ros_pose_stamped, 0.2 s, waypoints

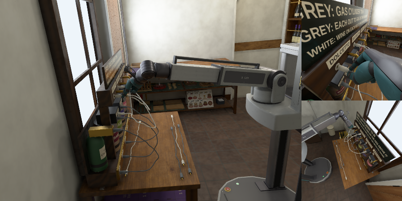R 868 96 427, 61 4 -79, 7 -100 0, 0, tips 14 43 122, 16 59 122, 6 36 81, -8 30 70, -17 31 62. Base. Camera 710 1225 798, 1 -94 -34, -100 2 -8
pose: {position: {x: 0.8680, y: 0.0963, z: 0.4273}, orientation: {x: -0.945, y: -0.035, z: -0.325, w: 0.011}}
gripper: {position: 0.0000}
thumb: {thumb_x: 0.0145, thumb_y: 0.0428, thumb_z: 0.1220}
index: {index_x: 0.0162, index_y: 0.0589, index_z: 0.1216}
middle: {middle_x: 0.0060, middle_y: 0.0359, middle_z: 0.0809}
ring: {ring_x: -0.0081, ring_y: 0.0297, ring_z: 0.0696}
little: {little_x: -0.0173, little_y: 0.0311, little_z: 0.0617}
base: {forward: 0.0000, left: 0.0000, turn_left: 0.000}

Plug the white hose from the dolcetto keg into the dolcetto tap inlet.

pose: {position: {x: 0.8796, y: 0.0970, z: 0.4265}, orientation: {x: -0.945, y: -0.036, z: -0.326, w: 0.011}}
gripper: {position: 0.0004}
thumb: {thumb_x: 0.0163, thumb_y: 0.0563, thumb_z: 0.1170}
index: {index_x: 0.0177, index_y: 0.0478, index_z: 0.1186}
middle: {middle_x: 0.0067, middle_y: 0.0340, middle_z: 0.0783}
ring: {ring_x: -0.0082, ring_y: 0.0299, ring_z: 0.0684}
little: {little_x: -0.0167, little_y: 0.0309, little_z: 0.0621}
